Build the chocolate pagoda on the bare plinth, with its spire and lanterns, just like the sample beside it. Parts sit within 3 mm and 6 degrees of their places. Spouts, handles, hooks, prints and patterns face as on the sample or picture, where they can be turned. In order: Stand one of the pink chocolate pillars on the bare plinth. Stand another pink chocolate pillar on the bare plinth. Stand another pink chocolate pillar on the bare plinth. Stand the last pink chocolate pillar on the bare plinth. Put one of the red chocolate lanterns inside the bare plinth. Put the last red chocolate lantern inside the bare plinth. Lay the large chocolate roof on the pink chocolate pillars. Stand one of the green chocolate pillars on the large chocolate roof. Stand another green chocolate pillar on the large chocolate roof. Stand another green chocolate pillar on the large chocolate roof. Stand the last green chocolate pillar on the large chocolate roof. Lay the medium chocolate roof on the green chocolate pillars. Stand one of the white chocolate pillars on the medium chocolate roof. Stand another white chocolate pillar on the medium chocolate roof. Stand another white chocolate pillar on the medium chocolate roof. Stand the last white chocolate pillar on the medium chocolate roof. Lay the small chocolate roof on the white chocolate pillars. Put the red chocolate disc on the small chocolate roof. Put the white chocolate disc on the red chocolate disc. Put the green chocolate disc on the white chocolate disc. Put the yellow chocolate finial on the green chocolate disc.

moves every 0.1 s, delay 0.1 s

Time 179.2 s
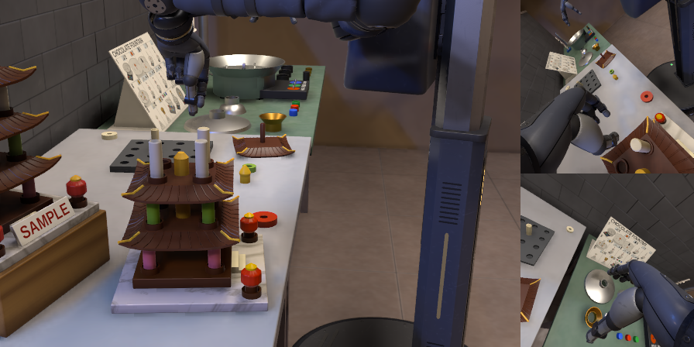C520 R513559724500600500406500533096t515488623i521606624m504606625r487607622l472604602e608533748 L476570526502600502484502401018t515476624i515430625m507457572r490459563l479461558e543523481

L485508553r500500502
L485509553
L486510554500501501500r500501501
L486511554500502501500r500501501
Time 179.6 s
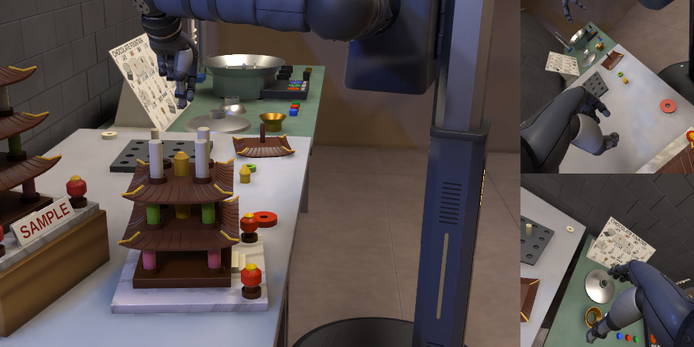C520 R513559724500600500406500533096t515488623i521606624m504606625r487607622l472604602e608533748 L469573549502600502484502401018t515476624i515429625m506457574r490459565l478461560e527528483

L485511553
L485512553500501500500
L485512553500502501500
L485513553
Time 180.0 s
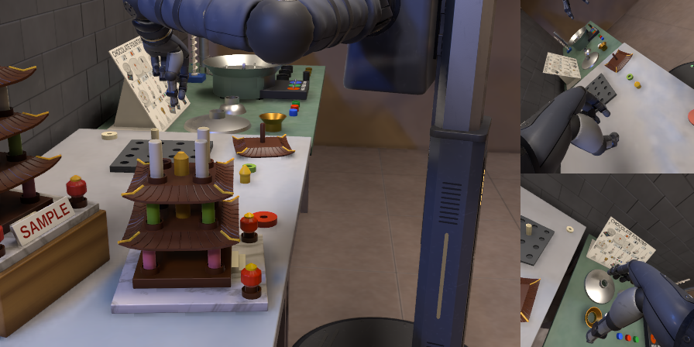C520 R513559724500600500406500533096t515488623i521606624m504606625r487607622l472604602e608533748 L463578572502600501481502402018t515476624i515429625m506457574r490460566l478461560e507537491

L486513552500502501500
L486514552e461517538
L486514552500502501500e465514539
L486514552500502501500e468515542
